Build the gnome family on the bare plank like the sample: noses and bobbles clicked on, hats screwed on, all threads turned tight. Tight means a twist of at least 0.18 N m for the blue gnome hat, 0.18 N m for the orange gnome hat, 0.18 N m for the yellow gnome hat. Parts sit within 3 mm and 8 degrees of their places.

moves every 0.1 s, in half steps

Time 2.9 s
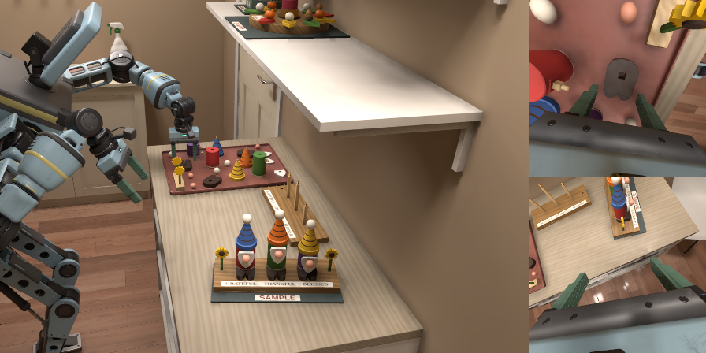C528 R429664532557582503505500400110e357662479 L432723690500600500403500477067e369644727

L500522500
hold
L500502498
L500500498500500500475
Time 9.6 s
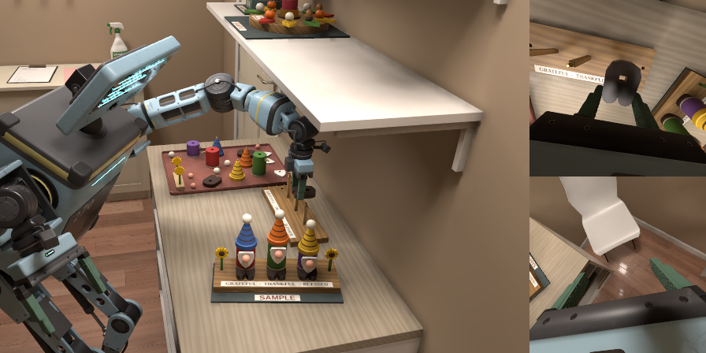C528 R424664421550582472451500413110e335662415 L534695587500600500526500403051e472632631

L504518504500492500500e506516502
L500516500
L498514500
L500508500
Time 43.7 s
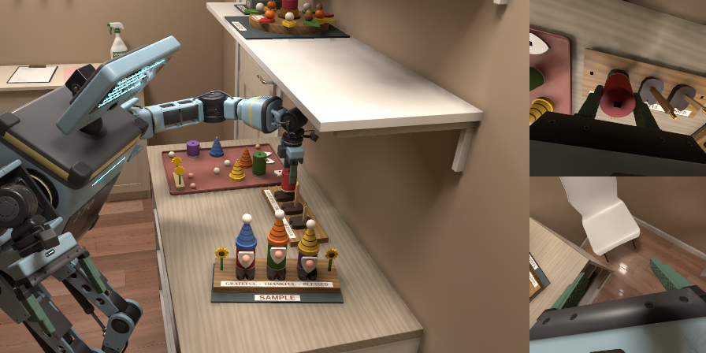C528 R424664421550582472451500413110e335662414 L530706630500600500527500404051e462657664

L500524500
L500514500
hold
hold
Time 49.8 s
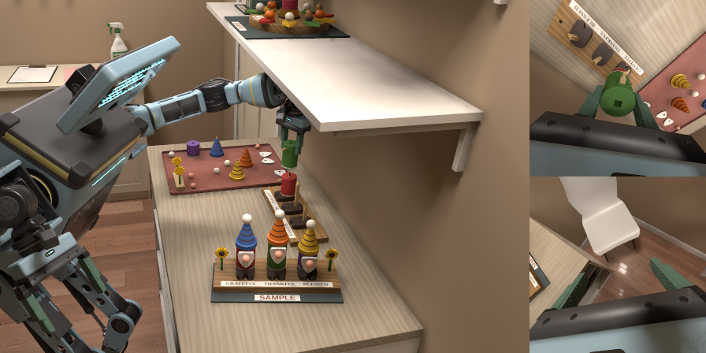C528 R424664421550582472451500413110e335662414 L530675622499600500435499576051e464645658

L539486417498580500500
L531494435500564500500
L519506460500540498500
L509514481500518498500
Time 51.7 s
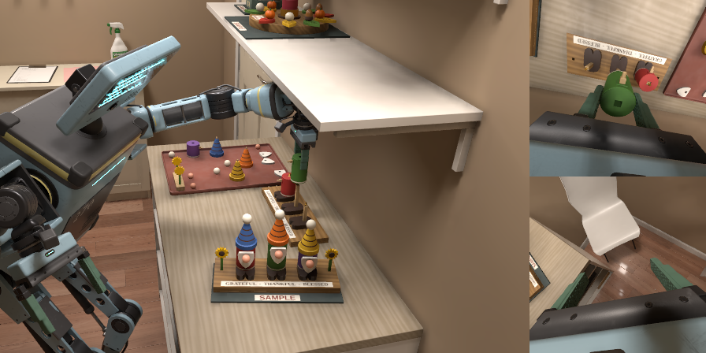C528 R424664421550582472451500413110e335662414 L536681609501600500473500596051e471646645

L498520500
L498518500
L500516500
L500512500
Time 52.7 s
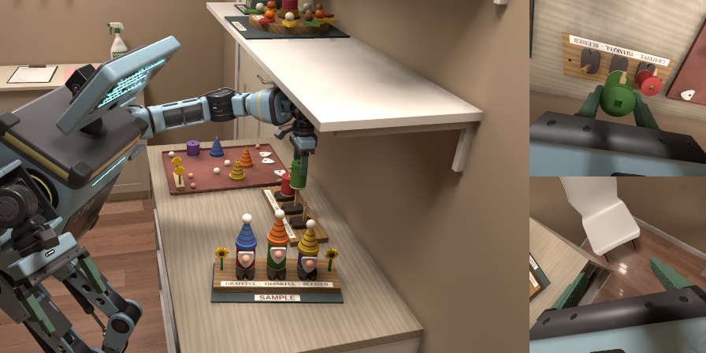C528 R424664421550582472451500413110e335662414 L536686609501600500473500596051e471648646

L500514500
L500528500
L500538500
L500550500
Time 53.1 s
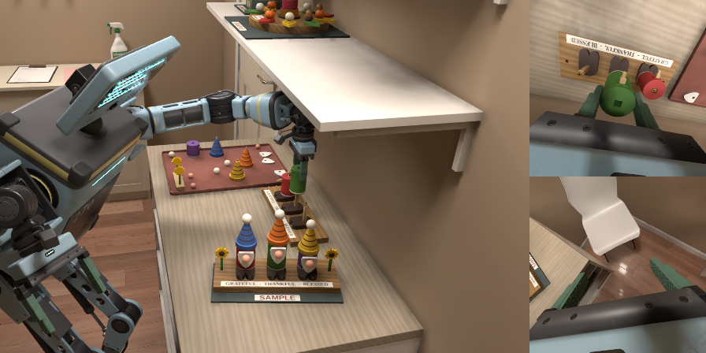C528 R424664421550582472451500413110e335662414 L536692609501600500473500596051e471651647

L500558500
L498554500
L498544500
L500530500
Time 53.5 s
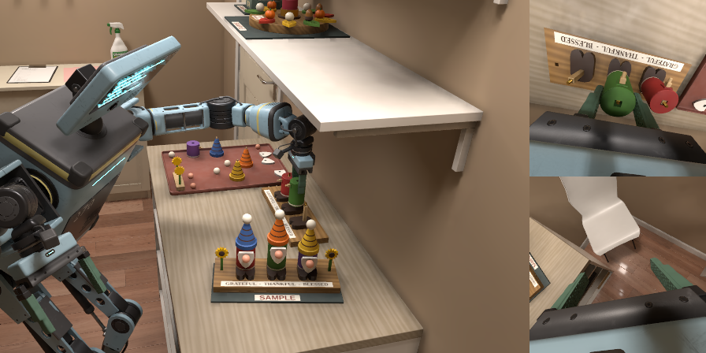C528 R424664421550582472451500413110e335662414 L536703609501600501473500596051e470656649

L500518500498500500500
L500506500
hold
hold
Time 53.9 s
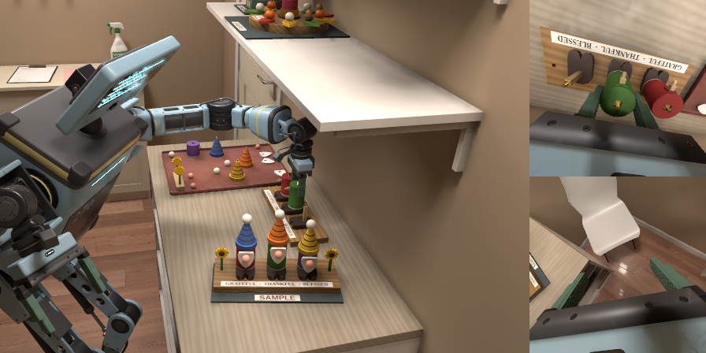C528 R424664421550582472451500413110e335662414 L536706609501600500473501596051e470658649

L500504498500500500510
hold
hold
hold
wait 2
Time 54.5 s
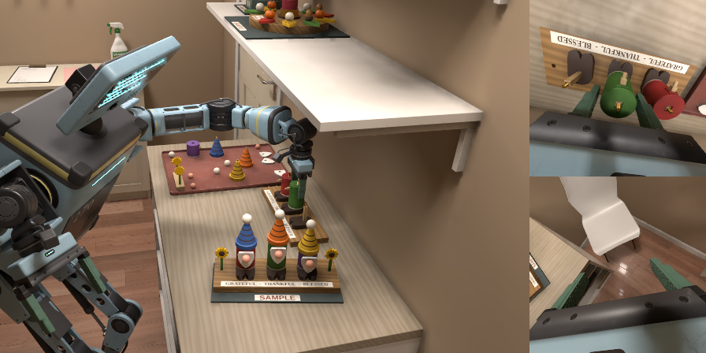C528 R424664421550582472451500413110e335662414 L536706609501600500473501596061e470658649

L500486500
L500468502
L498444502500498500500
L493428507500494500500
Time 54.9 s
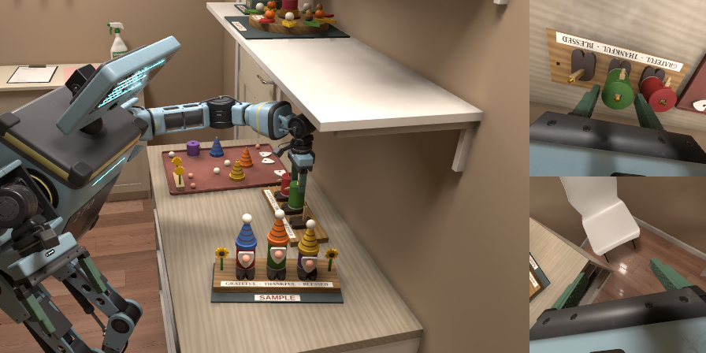C528 R424664421550582472451500413110e335662414 L536699610501600500472501596061e470655649

L478434524500482500500e486466525
L458456546500468502500
L434484572500452502500
L415506587500440500500
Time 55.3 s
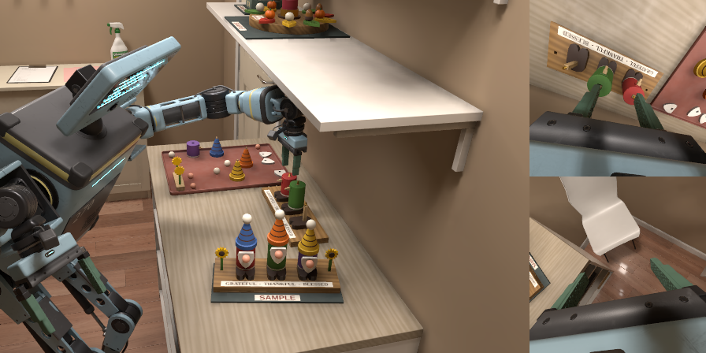C528 R424664421550582472451500413110e335663414 L527689619501600500450500587061e464651661

L407518594500434500500
L404520598498430502506
L404520598498430502500
L405520596500432502500
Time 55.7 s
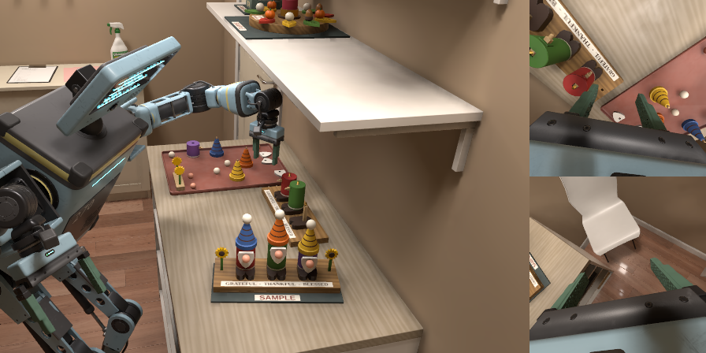C528 R424664421550582472451500413110e335663414 L506693640501600500414501551067e444655682

L407522596500432502500
L406522598500430502500
L405520596500432502500
L405518594500432502500
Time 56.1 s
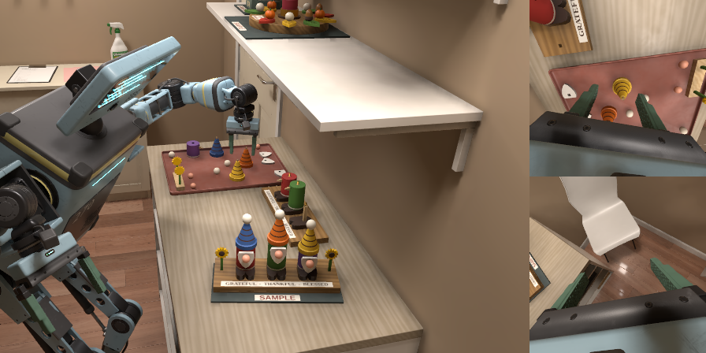C528 R424664421550582472451500413110e335663414 L486698662501600500400501501067e418658695

L405518596500430500500e374510526
L407520596500432500500e377514514
L407520596500432502500e382514504
L407520596500432502500e391512495
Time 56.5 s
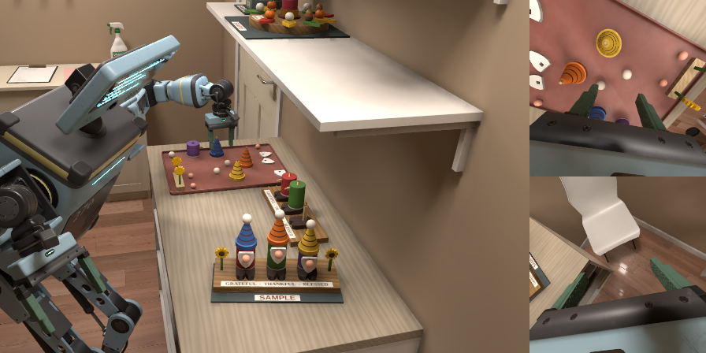C528 R424664421550582472451500413110e335662415 L465702683500600500413500450067e391660699

L407520596500432502500e393508487
L409520594500434500500e406506481
L413520589502438502500e418508479
L424520578502444502500e434504479
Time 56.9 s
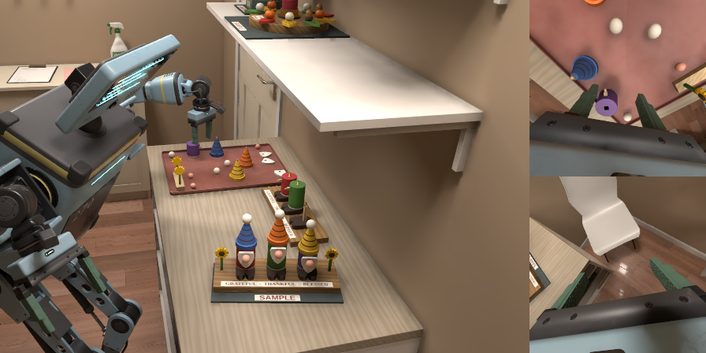C528 R424664421550582472451500413110e335662415 L445707704500600500449500414067e369662695

L444518557500460500500e455504484
L467510535500476500500e473500490
L487506515e492502497
hold
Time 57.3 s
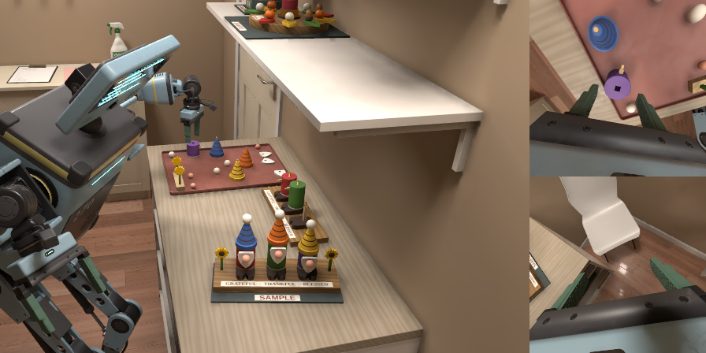C528 R424664421550582472451500413110e335662415 L436709713500600500468500405067e363663693

L500500500500500500500
hold
hold
hold
L502504500
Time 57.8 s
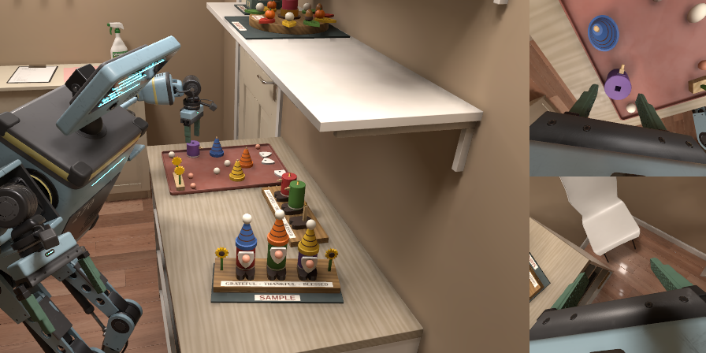C528 R424664421550582472451500413110e335662414 L436709713500600500468500405067e363663693

L504508500
L502520500
L500532500
L498540500
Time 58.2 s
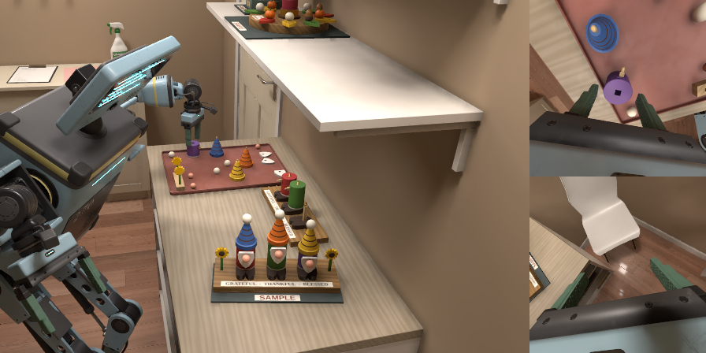C528 R424664421550582472451500413110e335662414 L437714713500600500468499405067e363663693

L500540500e496510498
L500530500e498514498
L500518500
L500508500
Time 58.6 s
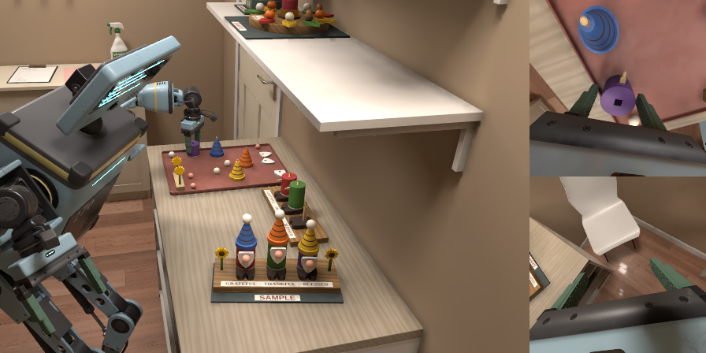C528 R424664421550582472451500413110e335662414 L437721713500600499468499405067e363665692

hold
hold
L500500500502500500475
hold
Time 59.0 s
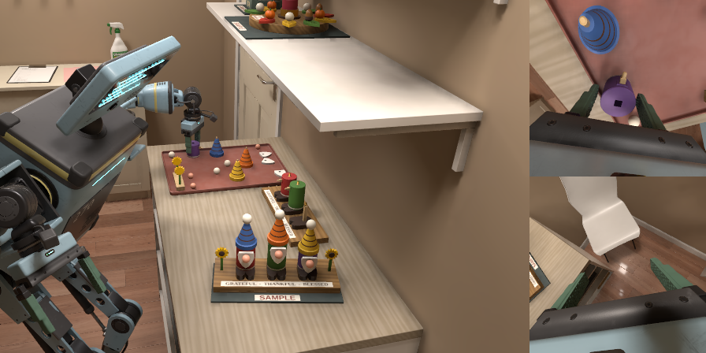C528 R424664421550582472451500413110e335662414 L437721713500600500468500405059e363665692

hold
hold
hold
hold
L504490496
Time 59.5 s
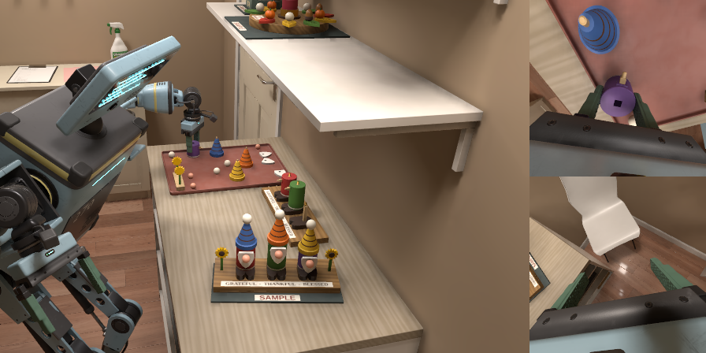C528 R424664421550582472451500413110e335662414 L437721712500600500468500405051e363665692

L509478489500506500500
L526464470500518500500
L544454450498530500500
L562452429498542502500e556490520
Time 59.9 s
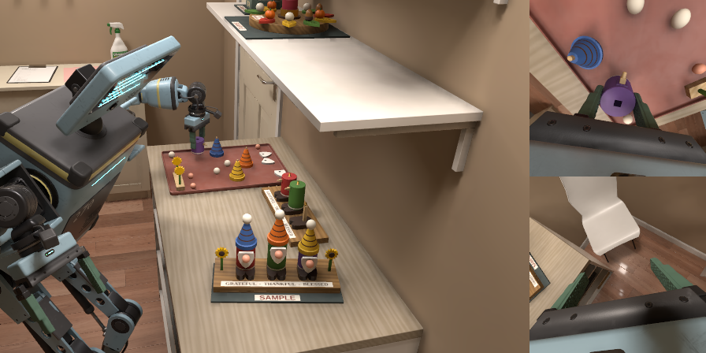C528 R424664421550582472451500413110e335662414 L444712704500600500453500412051e366663694

L575454414500550500500e570496520
Re500498500 L581456407500554500500e584494521
L579456407498554500500e596490516
L583454405498556500500e605486512
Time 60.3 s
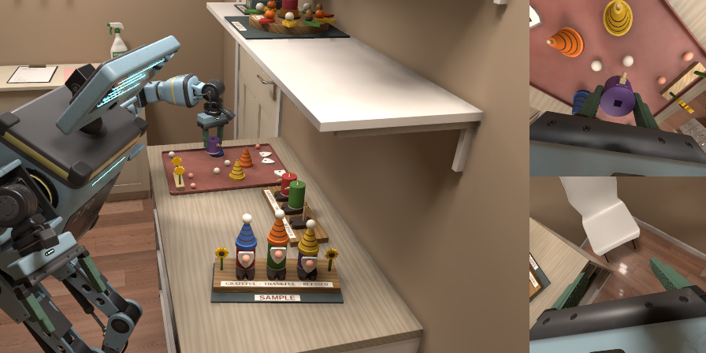C528 R424664421550582472451500413110e335662414 L461702684499600500421500438051e385661698

L581460405500556500500e611492505
L583462405500556500500
L583466405498556500500
L583474405498556500500
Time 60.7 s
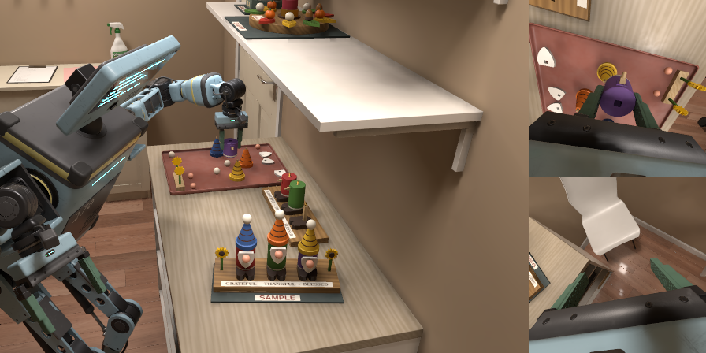C528 R424664421550582472451500413110e335662415 L479694663499600500403499478051e410658697

L584478403500558498500
L584480401500558498500
L586480401500558500500
L584482403500558500500e607482437
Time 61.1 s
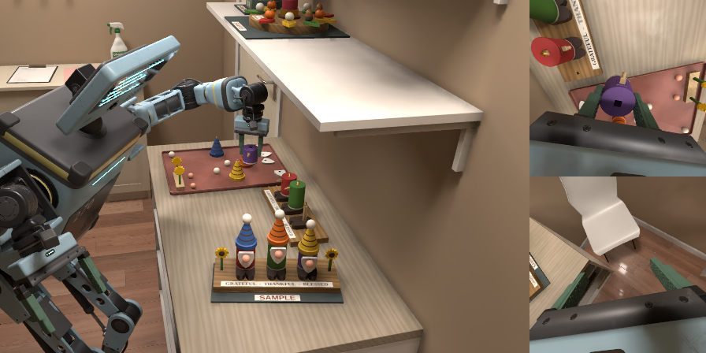C528 R424664421550582472451500413110e335662414 L498690641499600501403499522051e436655687

L586482401498560498500e601478428
L584482403498558498500
L582482403500556500500
L586482401500558498500
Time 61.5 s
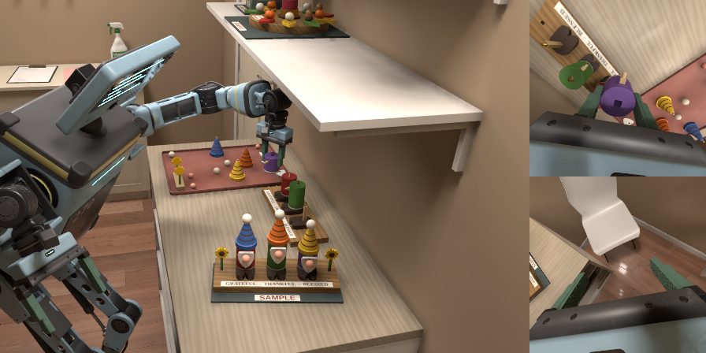C528 R424664421550582472451500413110e335662415 L517686619499600500422499562051e458651669

L588486401500558498500
L586494403500558498500
L583506405500558498500
L574518418500550498500
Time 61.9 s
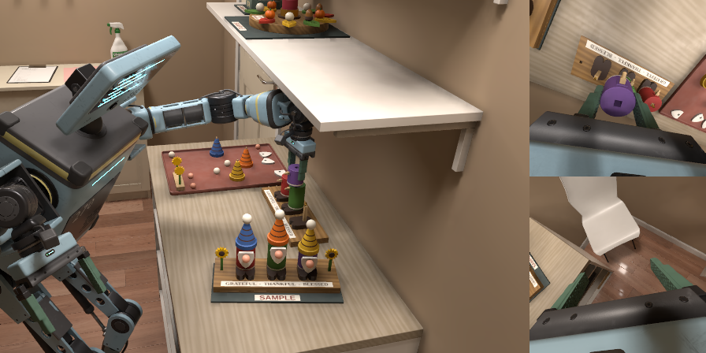C528 R424664421550582472451500413110e335662415 L535686597499600500456499590051e472648642

L561526433500540498500
L541530459500526498500
L522528480500514498500
L510524495
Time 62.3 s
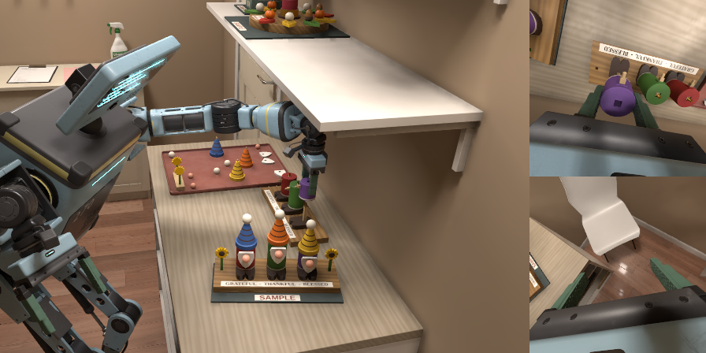C528 R424664421550582472451500413110e335662415 L542692588499600500473500596051e476650625

L502520502
L500514502
L500508502
hold
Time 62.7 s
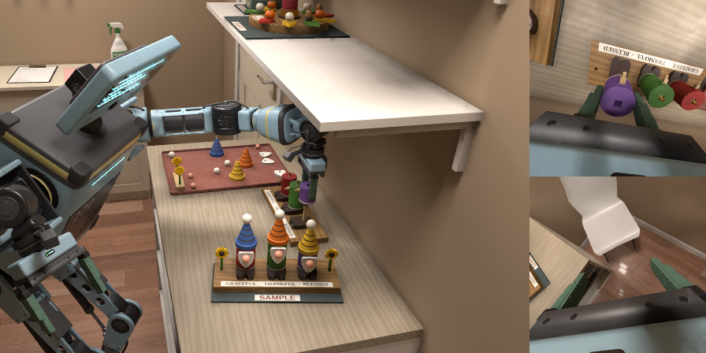C528 R424664421550582472451500413110e335662415 L542695589500600500472500596051e476651626

hold
L500500500
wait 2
L498500500500500498500
L496500502
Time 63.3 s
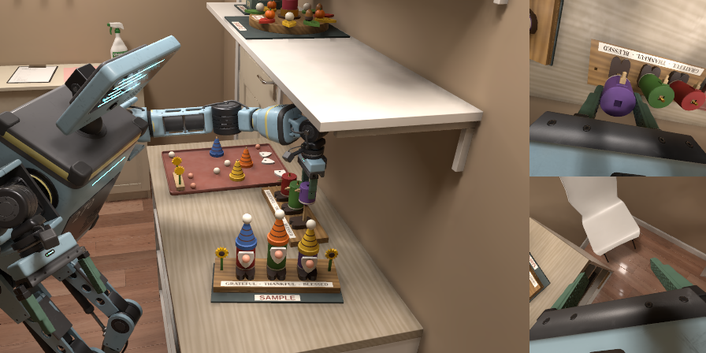C528 R424664421550582472451500413110e335662415 L542695589501600500472500596051e476652627

L496502502500500498500
L498508500
L500514500
L502518500
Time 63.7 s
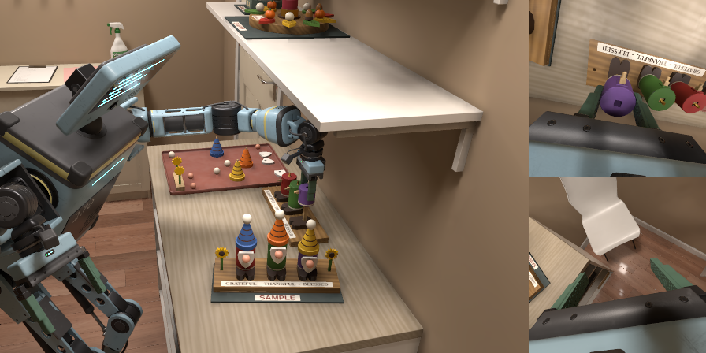C528 R424664421550582472451500413110e335662415 L542697589501600500472500596051e476653628

L500520500
L500520500
L500514500
L500508500
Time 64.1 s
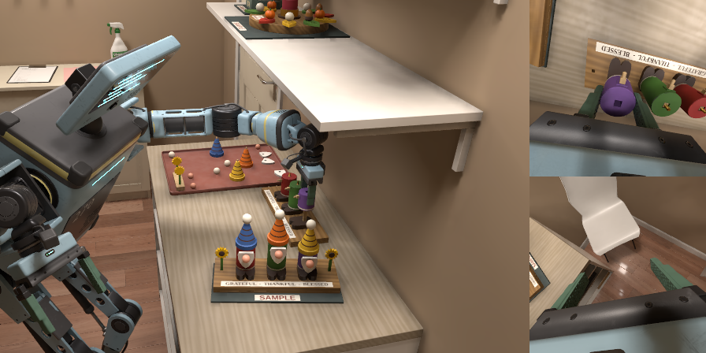C528 R424664421550582472451500413110e335662415 L542701589501600500472500596051e476655629

L500504500
hold
hold
L500504500
L500512500
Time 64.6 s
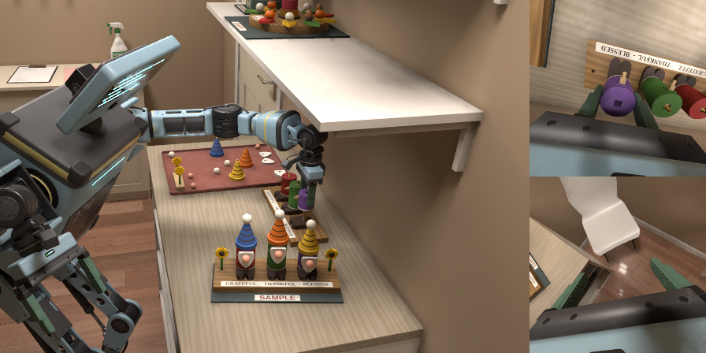C528 R424664421550582472451500413110e335662415 L542701589501600500472500596051e476655629

L500526500
L500538500
L500542500
L500538500
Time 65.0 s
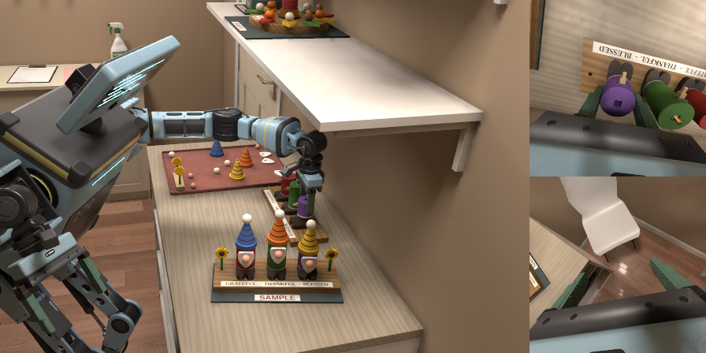C528 R424664421550582472451500413110e335662415 L542709589501600500472500596051e476659629

L500530500
L500516500
L500508500
hold
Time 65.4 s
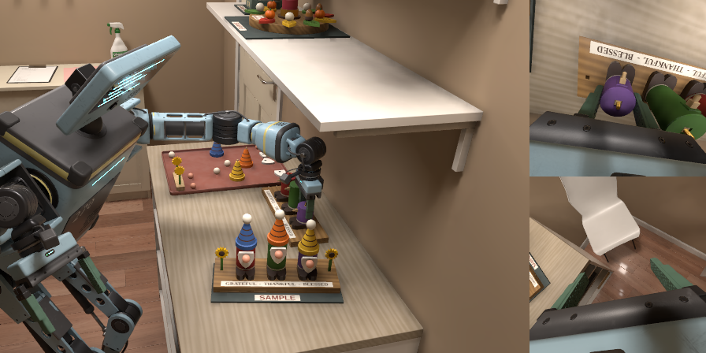C528 R424664421550582472451500413110e335662415 L542713589501600500472500596051e476661630

hold
hold
L500502500500500500510
hold
hold
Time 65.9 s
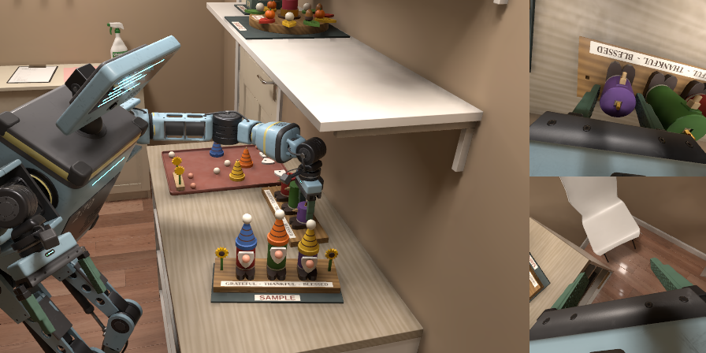C528 R424664421550582472451500413110e335662415 L542713589501600500472500596061e476661629

hold
hold
hold
L500488500
L500472500
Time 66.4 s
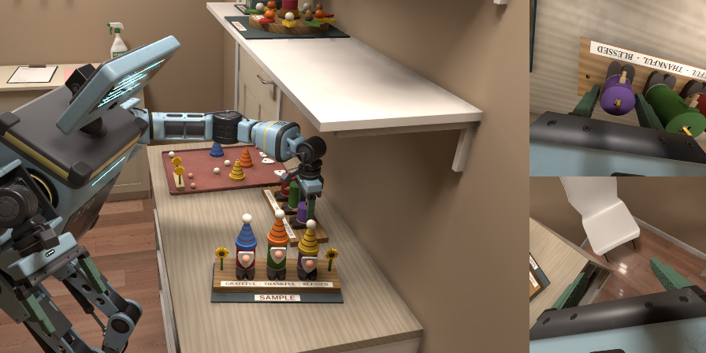C528 R424664421550582472451500413110e335662415 L542711589501600500472500596061e476660630

L500446500
L496428502
L479424514500500502500
L458432527498500506500e490464547
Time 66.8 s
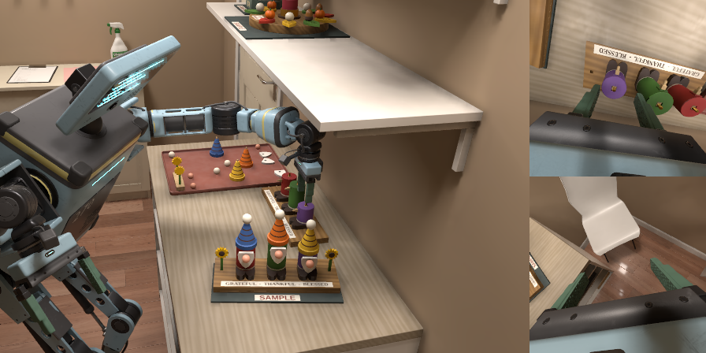C528 R424664421550582472451500413110e335662415 L539696591500600500472500596061e476654632

L431456546499500508500
L408480560497500510500
L395494567495500512500
L389504571497500514465
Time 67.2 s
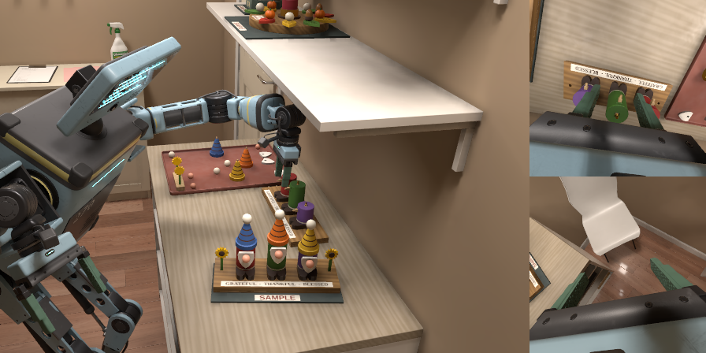C528 R424664421550582472451500413110e335663414 L519692604493600498472500596059e468652653

L387508571497500514500
L385510571495500514500
L387510571495500514500e425508586
L387508571497500514500e416504581
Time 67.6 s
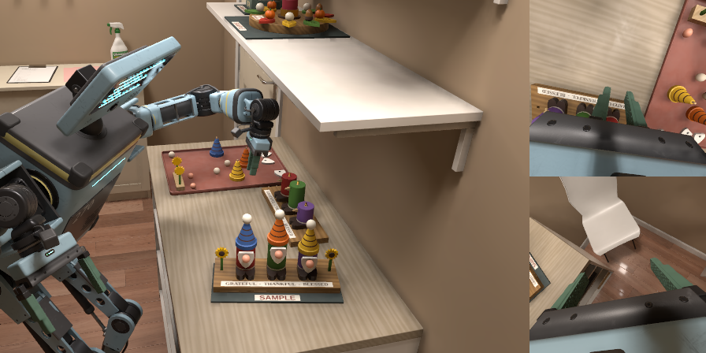C528 R424664421550582472451500413110e335663414 L494694620484599495472500596026e453655674

L385508571497500514500e410504576
L385510571495500514500
L387510571495500514500
L387508571497500514500
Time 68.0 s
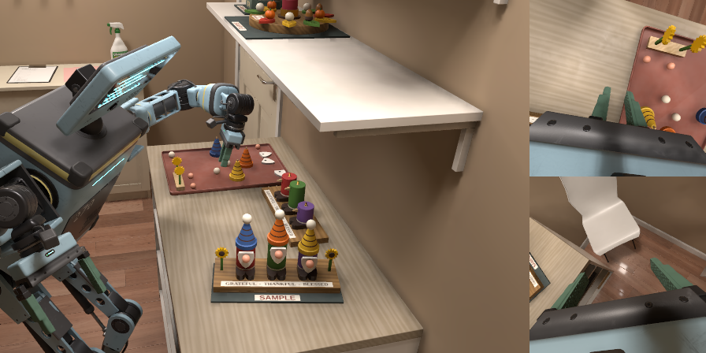C528 R424664421550582472451500413110e335662414 L470696636475597493472500596026e431657690

L389508571497500514500
L388508573495500514500
L387508571495500514500
L389508569495500512500
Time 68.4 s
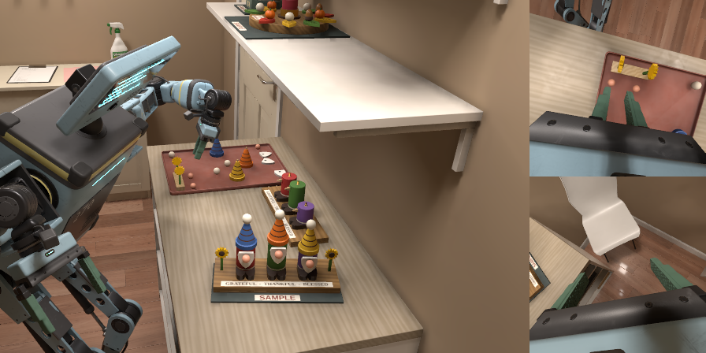C528 R424664421550582472451500413110e335662414 L445698651466593490472500596026e404657698

L399510564497500512500e372472502
L410510557497500510500e389452489
L435508541499500508500e419450487
L460506525e457460485
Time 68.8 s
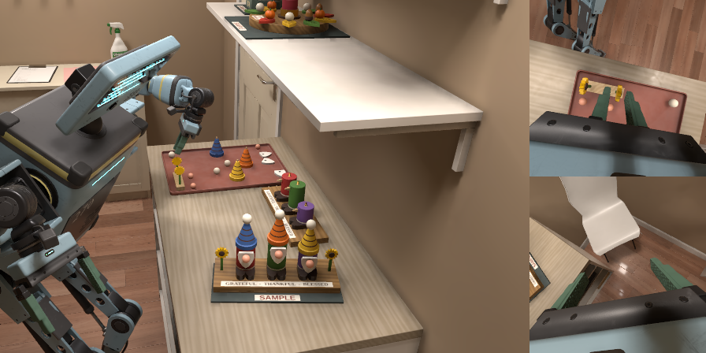C528 R424664421550582472451500413110e335662415 L428700662460591488472500596026e380649697

L483502511500500504500e481476493
L496500504
L500500502500500500500
hold
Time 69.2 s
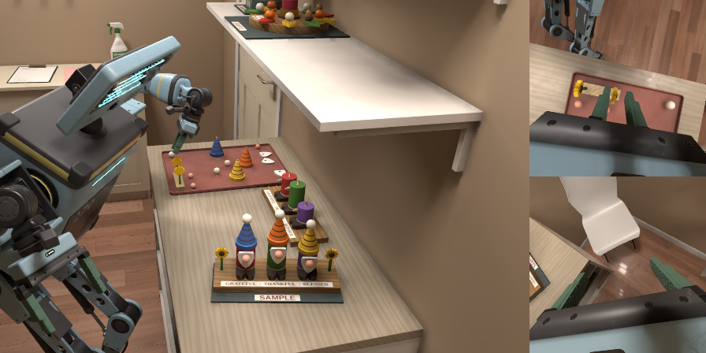C528 R424664421550582472451500413110e335662414 L427700663459591488472500596026e377646696

hold
L502504500
L504510500e508488499
L504520502e508478497
